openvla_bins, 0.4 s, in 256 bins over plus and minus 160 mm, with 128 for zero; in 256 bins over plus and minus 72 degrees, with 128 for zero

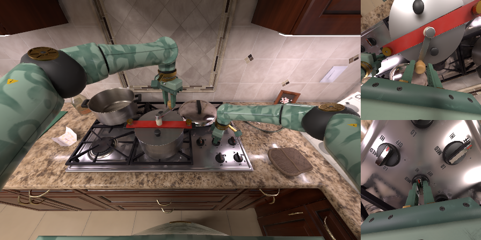R 202 113 680, 0 71 71, -51 60 -61, 13. L -48 -78 550, 0 71 70, -79 -43 43, 31. Base. Head 0 45. Camera 596, 0 -71 -71

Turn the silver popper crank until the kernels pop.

128 128 128 128 128 128 0 87 120 135 127 78 77 72 128 128 128 128 128
